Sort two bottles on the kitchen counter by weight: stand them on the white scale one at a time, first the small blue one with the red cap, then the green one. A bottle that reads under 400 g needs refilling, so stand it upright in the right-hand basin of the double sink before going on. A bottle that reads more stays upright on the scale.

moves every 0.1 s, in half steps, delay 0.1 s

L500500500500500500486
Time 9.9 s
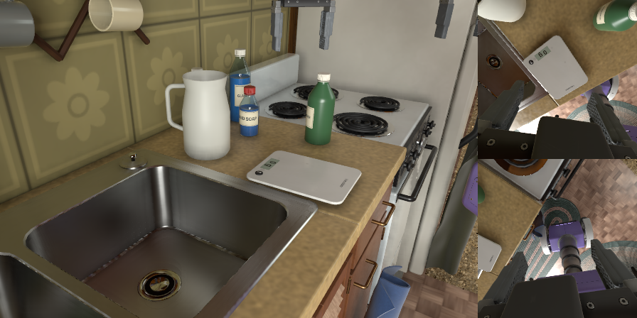C526 R628532482500600500598500522094e682462431 L532534456500600500598500522094e574465395

L497504506502498502500
L494508515508494503500
L489514527515488506500
L484520536521482510500
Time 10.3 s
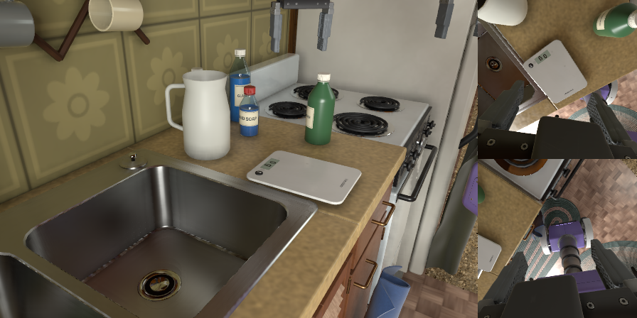C526 R628532482500600500598500522094e682462431 L531536458498600504597501525089e574465395

L484522540525480513500
L484520538527480513500
L482518536527478513500
L482516534527478515500
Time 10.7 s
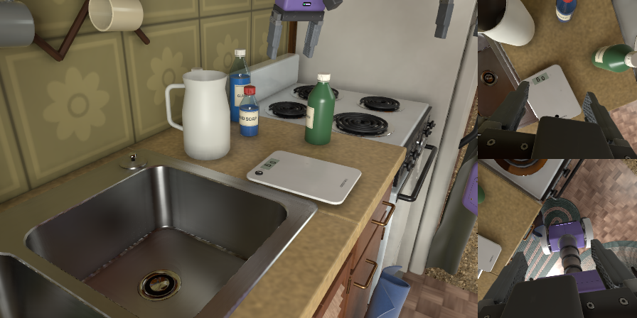C526 R628532482500600500598500522094e682462431 L527540466487597521592503540080e575464394

L482516534527478515500
L482516536527480513500
L482520538527480513500
L480522540527478513500
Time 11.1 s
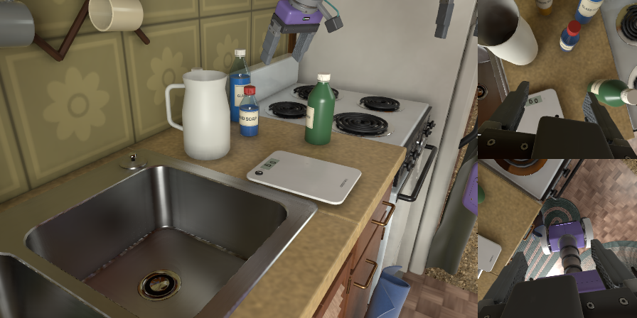C526 R628532482500600500598500522094e682462431 L522545475471588538582502557080e575464394

L478528552521484510500
L475538564512492505500
L472546571
L470548573
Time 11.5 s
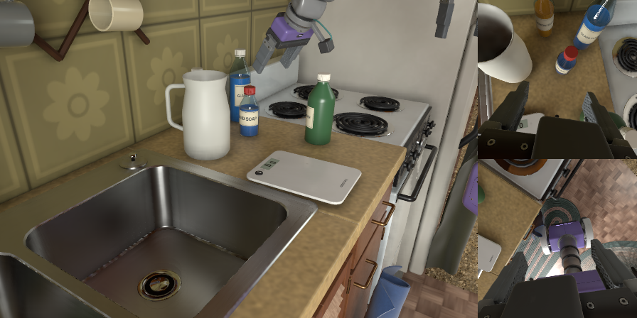C526 R628531482500600500598500522094e682462431 L518551487464582544577500563080e574467402

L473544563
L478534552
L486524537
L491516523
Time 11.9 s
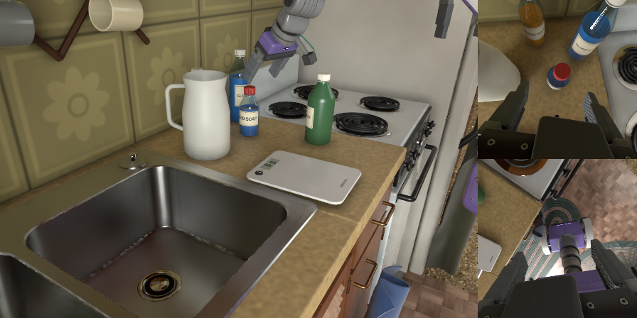C526 R628532482500600500598500522094e682462431 L513560500464582544577500563080e569477416

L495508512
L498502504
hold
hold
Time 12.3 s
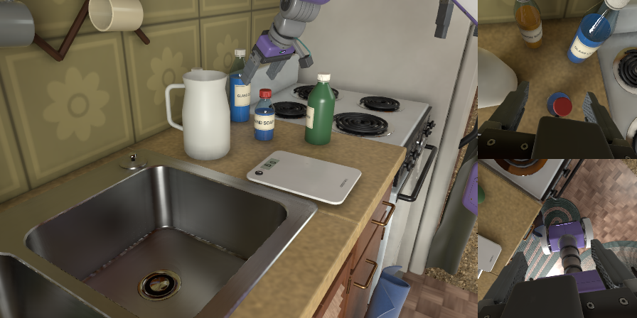C526 R628532482500600500598500522094e682462431 L512562502464582544577500563080e568481419

L511498493
L522500486
L534500480500502500500
L539506476500504500500
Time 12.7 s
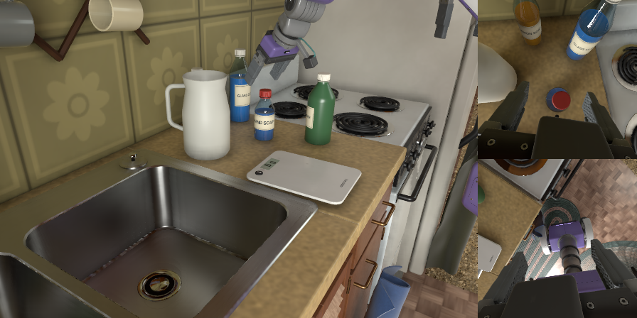C526 R628532482500600500598500522094e682462431 L515562500464582544578500563080e570479418

L525520489
L505536507500502500474
L490544519
L485544523
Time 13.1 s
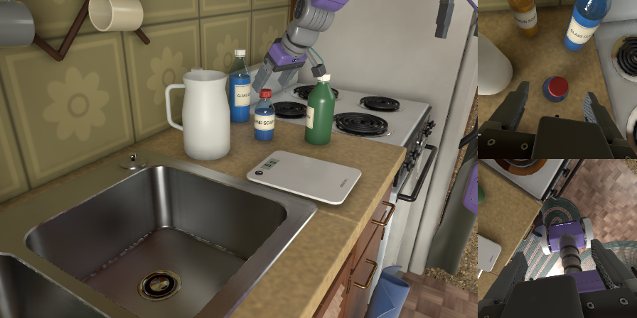C526 R628532482500600500598500522094e682462431 L519567499465582545579500561080e572477418

L486532515
L491518509
L495506506
hold
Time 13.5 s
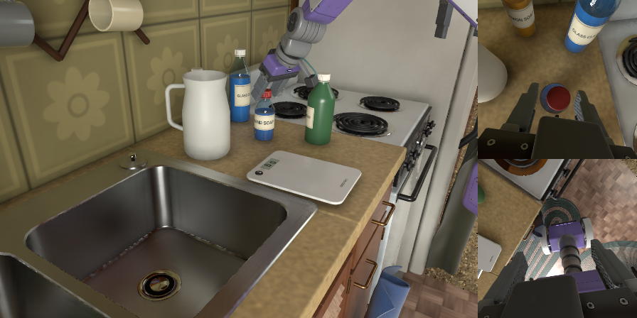C526 R628532482500600500598500522094e682462431 L516573502465582545579500561054e569483422

hold
L502500500500500500460
L500500500500500500460
L500500500500500500460
hold
L500500500500500500460
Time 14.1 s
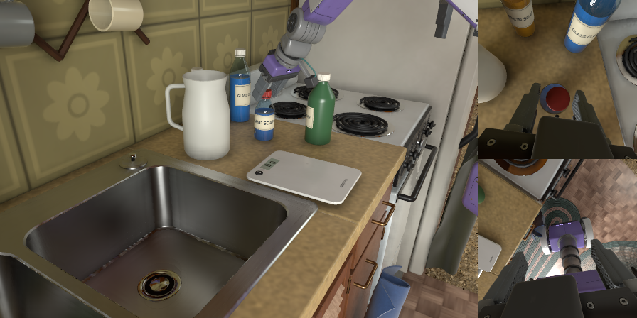C526 R628532482500600500598500522094e682462431 L517573502465582545579500561042e569483423

L500500500500500500465
hold
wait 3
L500492500
L500480498
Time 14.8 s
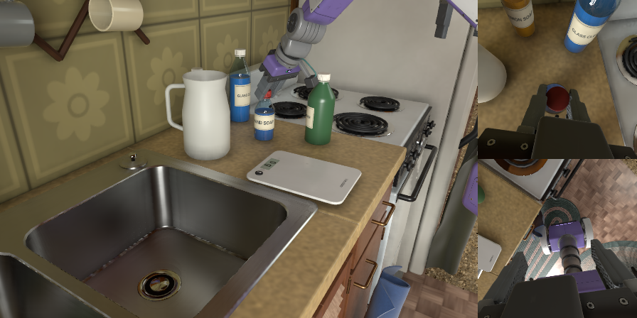C526 R628532482500600500598500522094e682462431 L517573502465582545579500561031e569483423

L501460494
L506446483
L516444460500504500500
L523454436500506500500
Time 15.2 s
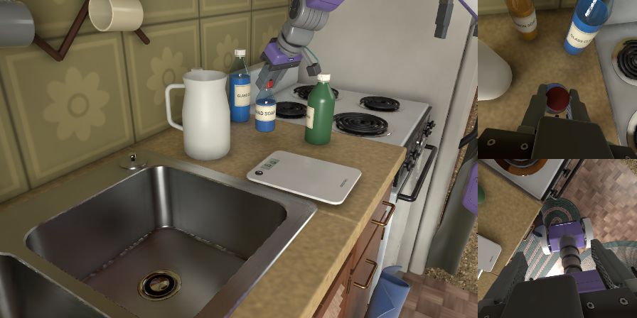C526 R628532482500600500598500522094e682462431 L518564500465582545579500561031e570479419

L529472417500508500500
L532488405500510500500
L535496401500512500500
L535498399500512500500
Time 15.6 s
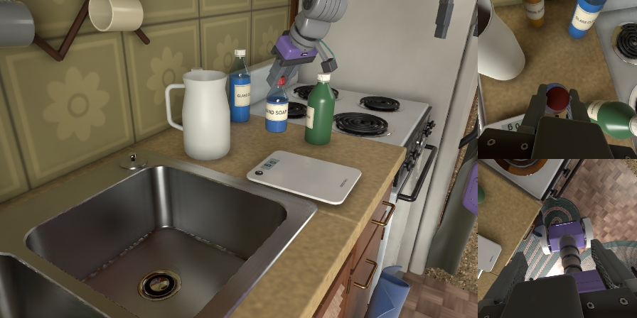C526 R628532482500600500598500522094e682462431 L525559478469582548584500554031e574466398

L537500399500510500500
L534500405500510500500
L528500425498508500500
L520502444498506500500
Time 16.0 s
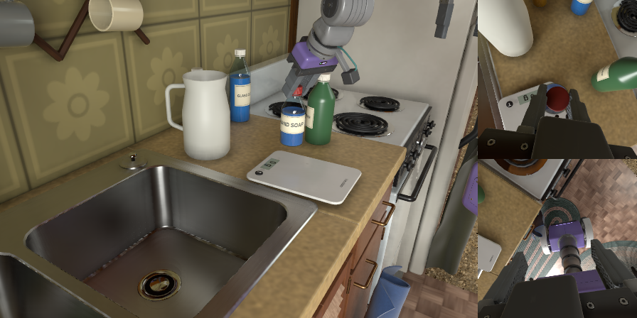C526 R628532482500600500598500522094e682462431 L531559460472582550587500549031e577461385

L517502456
L515502455500504500500
L514504459
L512508465
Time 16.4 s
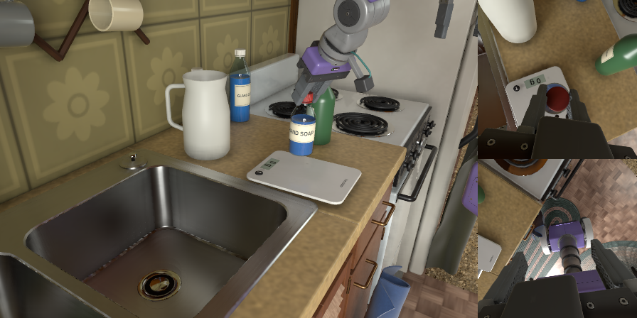C526 R628532482500600500598500522094e682462431 L535560449473582550589501546031e581459377

L509512469
L509514469500504498500
L509514475502504498500e497502488
L503514486e492504495
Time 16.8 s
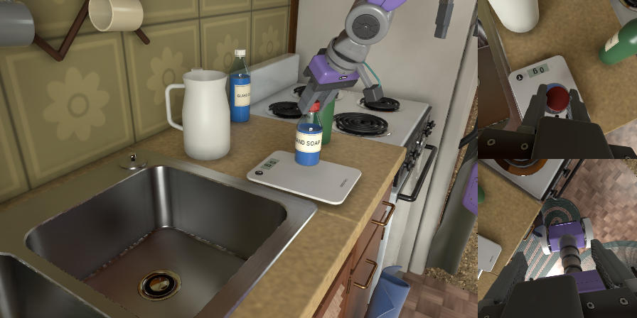C526 R628532482500600500598500522094e682462431 L538563443475582551589500545031e582459372

L499518488e488506501
L503522490500502500500e489504507
L503524488e491504513
L501522492500500502500e494502519
